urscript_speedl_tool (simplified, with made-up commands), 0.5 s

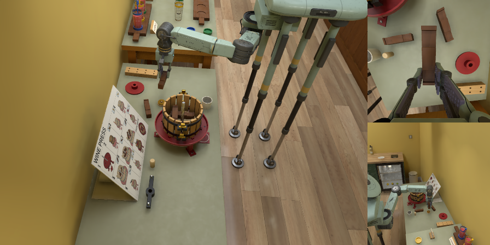R -34 1018 1246, 1 100 -2, -98 1 19, 25. Base. Camera 1180, 5 74 67, 100 -6 0

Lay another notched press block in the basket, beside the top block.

speedl(in_tool([0.147, -0.119, -0.167, 0.03, -0.01, -0.12]), a=5)
rq_move(254)
set_base([0.000, 0.000, 0.000])
